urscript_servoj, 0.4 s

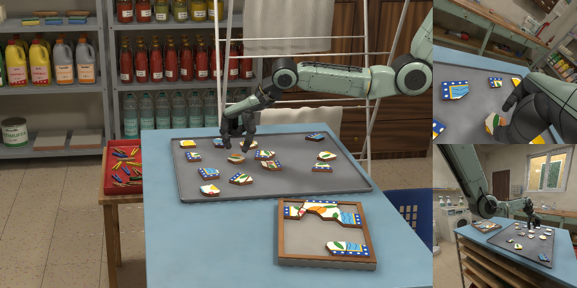R joints -21 17 79 -14 -61 31, 672 207 55, 1 9 -100, 100 -9 0, 18, tips 19 30 149, 20 82 150, 8 52 90, -14 48 80. Torso joints 798. Base. Camera 53 1732 758, 38 -84 -39, -91 -41 1
servoj([-0.3665, 0.2977, 1.3728, -0.2364, -1.0579, 0.5404])
rq_move(214)
set_thumb([0.019, 0.030, 0.149])
set_index([0.020, 0.082, 0.150])
set_middle([0.008, 0.052, 0.090])
set_ring([-0.014, 0.048, 0.080])
set_torso([0.798])
set_base([0.000, 0.000, 0.0000])

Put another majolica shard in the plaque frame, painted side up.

servoj([-0.3702, 0.2969, 1.3124, -0.2569, -0.9918, 0.5642])
set_middle([0.008, 0.053, 0.090])
